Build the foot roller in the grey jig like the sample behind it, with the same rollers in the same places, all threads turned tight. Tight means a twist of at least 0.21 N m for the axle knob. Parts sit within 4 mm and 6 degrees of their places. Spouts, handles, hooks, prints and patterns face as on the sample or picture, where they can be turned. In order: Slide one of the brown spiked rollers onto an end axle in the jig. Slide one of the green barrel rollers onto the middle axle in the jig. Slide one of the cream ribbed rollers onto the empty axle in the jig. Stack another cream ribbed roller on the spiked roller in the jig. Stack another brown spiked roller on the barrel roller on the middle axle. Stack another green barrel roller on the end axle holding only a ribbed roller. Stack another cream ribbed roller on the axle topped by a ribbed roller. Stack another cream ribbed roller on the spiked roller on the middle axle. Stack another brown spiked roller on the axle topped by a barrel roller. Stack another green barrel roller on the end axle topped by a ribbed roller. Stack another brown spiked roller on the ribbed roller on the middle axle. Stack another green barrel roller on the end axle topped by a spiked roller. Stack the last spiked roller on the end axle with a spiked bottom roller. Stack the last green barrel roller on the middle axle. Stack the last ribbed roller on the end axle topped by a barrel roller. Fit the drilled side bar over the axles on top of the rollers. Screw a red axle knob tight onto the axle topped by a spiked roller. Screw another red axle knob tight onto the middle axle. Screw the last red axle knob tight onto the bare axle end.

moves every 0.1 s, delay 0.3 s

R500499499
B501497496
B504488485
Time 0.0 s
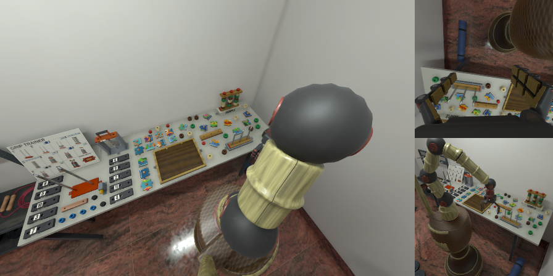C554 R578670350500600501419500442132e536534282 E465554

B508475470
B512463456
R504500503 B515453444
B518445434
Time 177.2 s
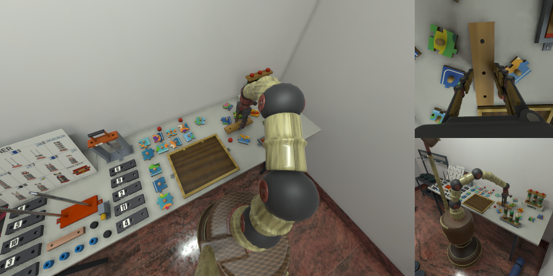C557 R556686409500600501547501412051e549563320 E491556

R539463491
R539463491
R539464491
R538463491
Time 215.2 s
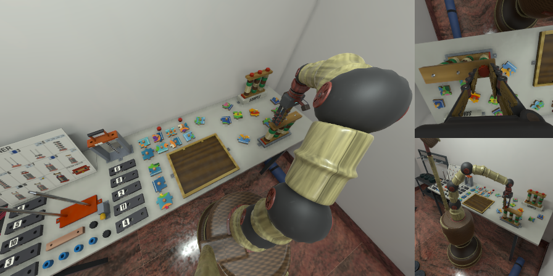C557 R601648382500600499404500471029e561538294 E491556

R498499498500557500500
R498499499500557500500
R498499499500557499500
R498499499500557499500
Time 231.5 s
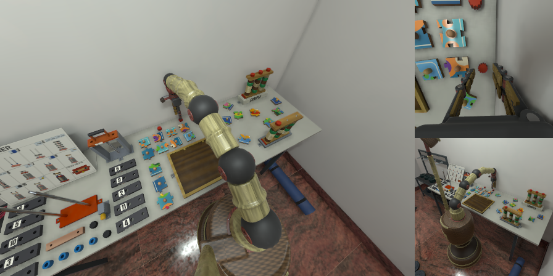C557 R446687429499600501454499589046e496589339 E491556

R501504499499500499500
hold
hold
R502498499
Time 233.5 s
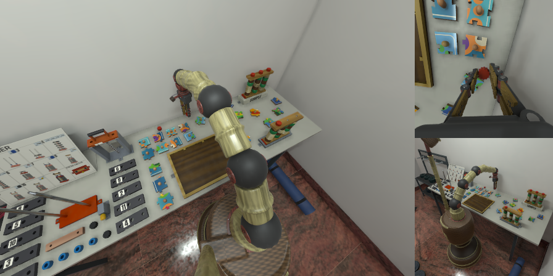C557 R466677424500600500435500576030e508573333 E491556

R553485488499481499500
R554486488499482499500
R554486488500482500500
R554486488500481500500
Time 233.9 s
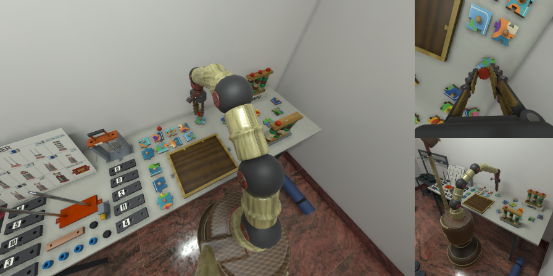C557 R488672419500600501416500555030e519561327 E491556

R553485488500481499500
R553485488499481499500
R553486488499481499500
R554486488499481500500
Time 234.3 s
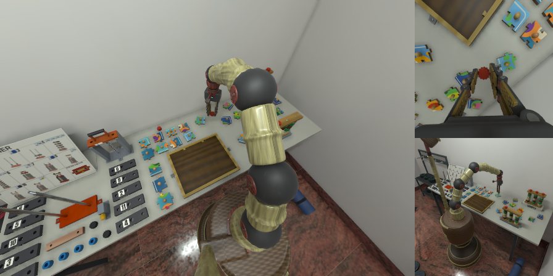C557 R510667415500600501405500531030e530553321 E491556

R554486488500482500500
R554485488500482499500
R553486488500481499500
R553486488500481499500
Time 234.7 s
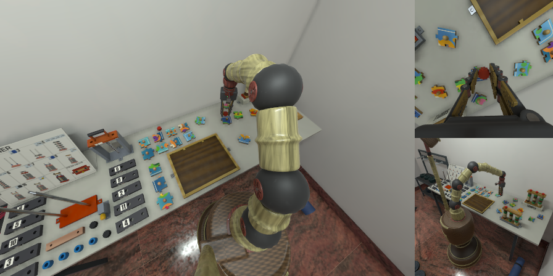C557 R532661410500600500400500503030e539548315 E491556

R553487488499481499500
R553486488500481499500
R553486489500481500500
R553486488500481500500
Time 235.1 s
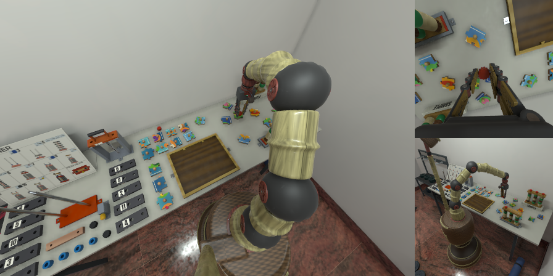C557 R554656406500600501403500477030e548544309 E491556

R553486488500482499500
R553485488500482499500
R552485489500481499500
R551486488500481499500
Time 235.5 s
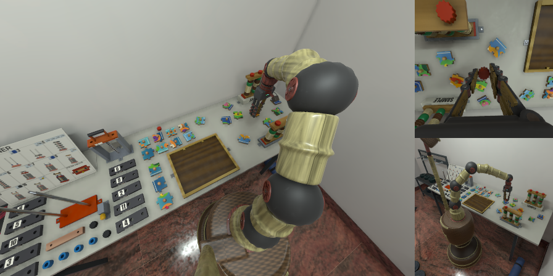C557 R576651401499600501413500451030e555542306 E491556

R548487489500482499500
R543488490500484499500
R532491492500488499500
R520494494500493499500
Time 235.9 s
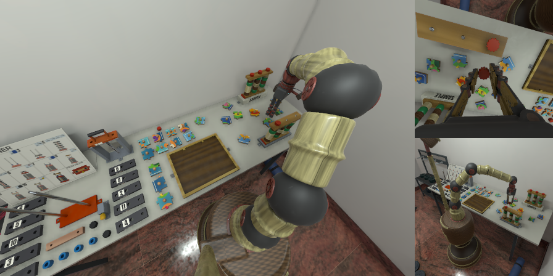C557 R598646396500600501429500429030e563542303 E491556

R510495497500496499500
R505496498
hold
R500498499500500500500
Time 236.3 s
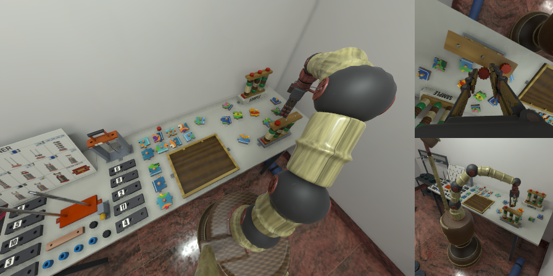C557 R612643393500600501443501418030e567542303 E491556

hold
hold
hold
hold
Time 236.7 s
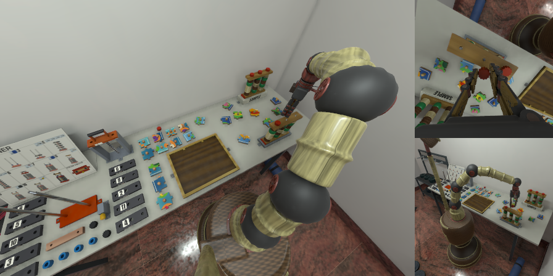C557 R614642393500600501444501417030e568542303 E491556

hold
R507502492
R514505487
R514506487
R508505492
R502505496
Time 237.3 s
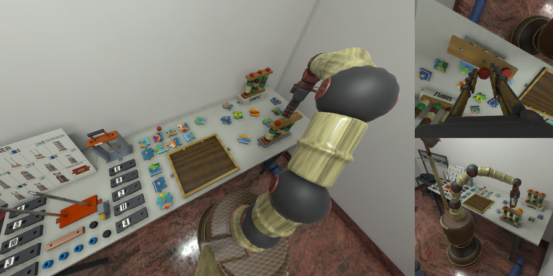C557 R616643391500600501444501417030e569542303 E491556

R500506498
R499505499
R499503498
R499500498
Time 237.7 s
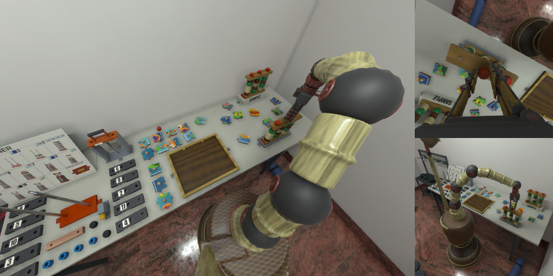C557 R619646389500600501444501417030e570543302 E491556

hold
hold
R499499499500503500500
R500499499500517500500
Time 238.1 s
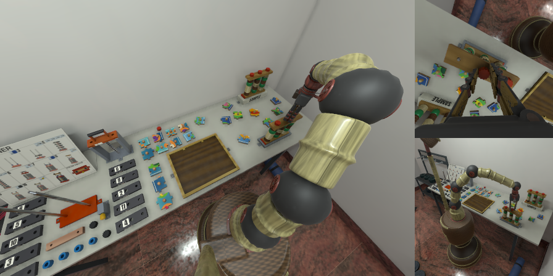C557 R619648389500600501444501417030e571543302 E491556

R500499499500533500500
R499499499500542500500
R499499499500544500500
R499500500500544500500
R500501500500544500500
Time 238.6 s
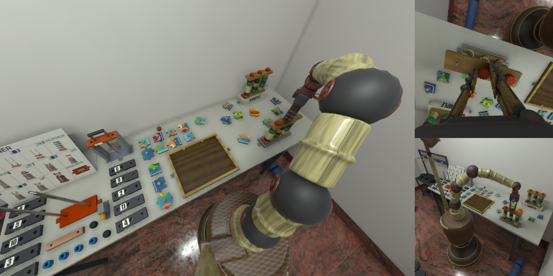C557 R619648389500600501426501432030e571543302 E491556

R500501499500544500500
R500500499500544500500
R500500499500544500500
R501500499500544500500
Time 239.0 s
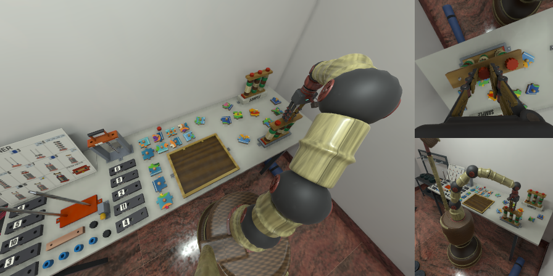C556 R619648389500600501401500489030e571543303 E491556

R501500499500544500500
R501499499500544499500
R501500498500544499500
R500500498500544500500
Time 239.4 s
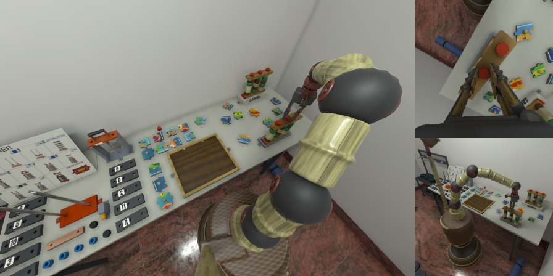C557 R619648389500600501414500550030e571543303 E491556

R501499498500544499500
R500500498499544499500
R500500498499544500500
R500500497499544500500
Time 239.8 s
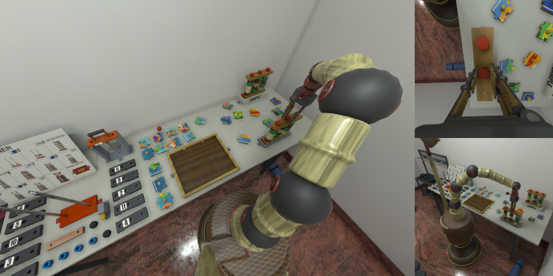C557 R619648389500600501460499592030e571543302 E491556

R500500497499544500500
R499500497499544500500
R498500497499544500500
R498500497499544500500
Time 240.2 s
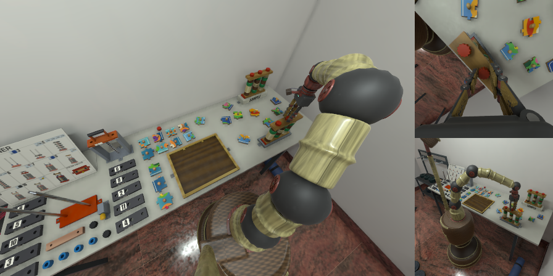C557 R618648389500600501523499597030e571543302 E491556

R498500497500544500500
R499501498500544500500
R499501498500544500500
R498501498500544500500
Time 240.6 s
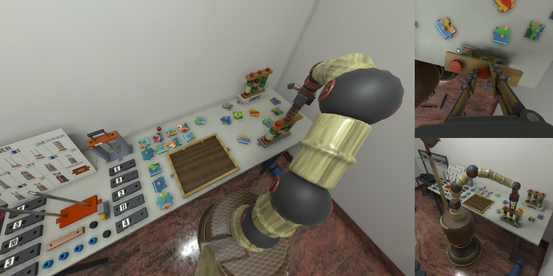C557 R618648389500600502576499565030e570543302 E491556

R498500498500544500500
R498500497499534500500
R498500497499517500500
hold
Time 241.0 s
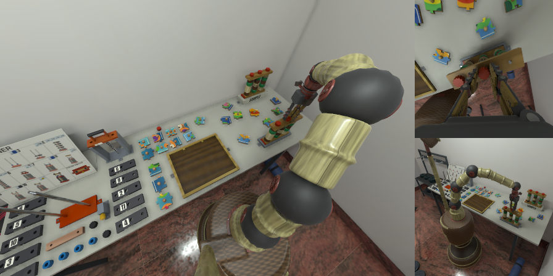C557 R618648389500600502600500507030e570543302 E491556

hold
R498498498500500500500
R497498497
hold
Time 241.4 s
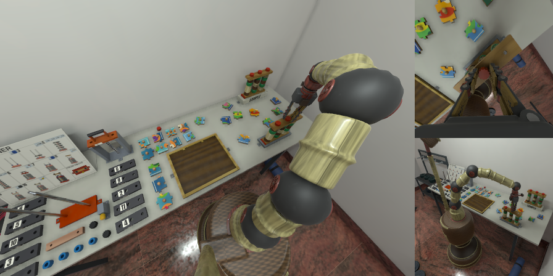C557 R618649389500600502597500476030e570543302 E491556

hold
R498498497499499500500
hold
hold
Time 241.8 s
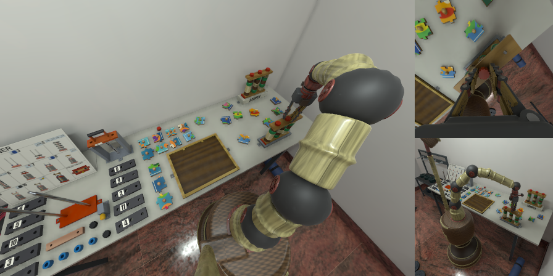C557 R618648389500600502597500476030e570543301 E491556

hold
R498497497
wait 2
R498499497499499500512
R498500497
R498500497499498500500
R498500497500496499500
R499499499500495499500
R499499499500492500500
R499498499500475500500
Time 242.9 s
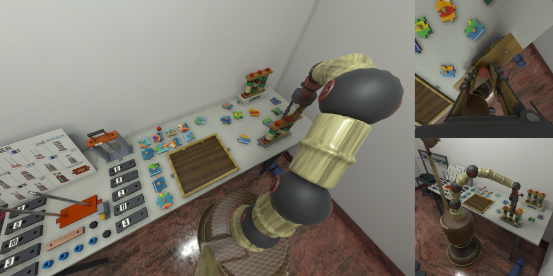C557 R618649389500600502597501477036e570543302 E491556

R499498499500456499500
R499497499500446499500
R499498499500444499500
R499498499500444499500
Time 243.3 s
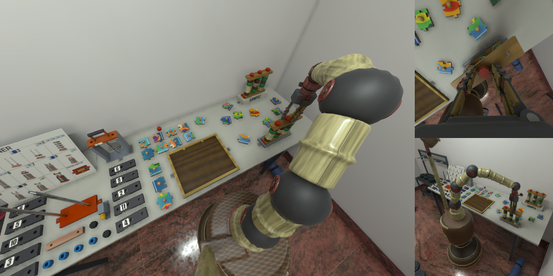C557 R618649389500600502600500494042e570543302 E491556

R499498499500444499500
R499498499500444500500
R499498499500444500500
R499498499500443499500
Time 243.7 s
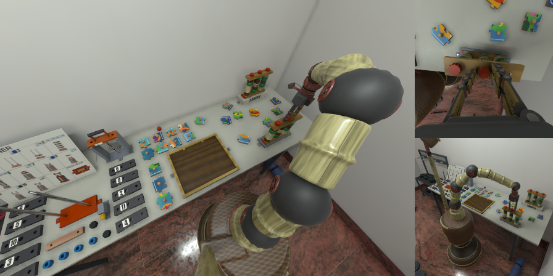C557 R618649389501600502574498567042e570543302 E491556

R499497499500443499500
R499498498500444499500
R499498499500444499500
R499498499500444499500
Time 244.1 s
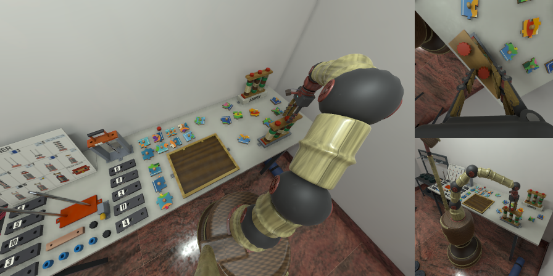C557 R618649389500600502502498600042e570543302 E491556

R499498499500444499500
R499498499500444500500
R499498499500444500500
R499498499501443499500
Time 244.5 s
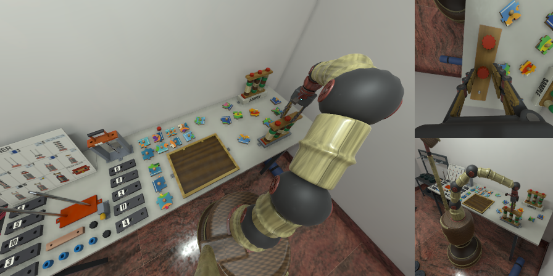C557 R618649389500600502429498571042e570543302 E491556

R499498499501443499500
R499497498500444499500
R499498499500444499500
R499498499500444499500
